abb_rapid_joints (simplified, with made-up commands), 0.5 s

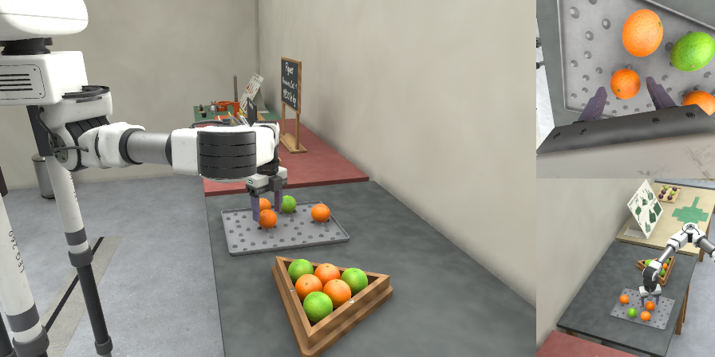R joints 42 95 -99 120 -90 80 -45, 639 125 854, 0 -1 -100, 83 55 0, 69. Torso joints 633. Base. Camera 516 -804 1325, 13 92 -37, 99 -14 -2
MoveAbsJ [41.8,95.0,-98.6,120.2,-90.0,80.4,-45.5], v10, fine, tool0;
g_MoveTo 69.3;
Set_torso [633.4];
Set_base [0.0,0.0,0.0];

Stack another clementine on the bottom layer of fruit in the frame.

MoveAbsJ [41.5,93.7,-100.7,119.9,-92.2,79.1,-45.2], v40, fine, tool0;
g_MoveTo 50.3;
